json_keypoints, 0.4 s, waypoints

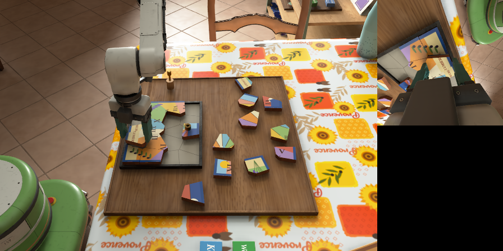R 536 -45 56, 0 0 -100, -97 25 0, 61. Base. Camera 730 -780 759, -5 74 -68, 100 3 -4
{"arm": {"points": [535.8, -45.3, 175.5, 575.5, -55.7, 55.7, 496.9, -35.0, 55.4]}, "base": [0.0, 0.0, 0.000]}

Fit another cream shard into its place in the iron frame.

{"arm": {"points": [535.9, -45.2, 171.8, 570.8, -54.3, 51.9, 501.8, -36.3, 51.7]}, "base": [0.4, -0.2, 0.000]}
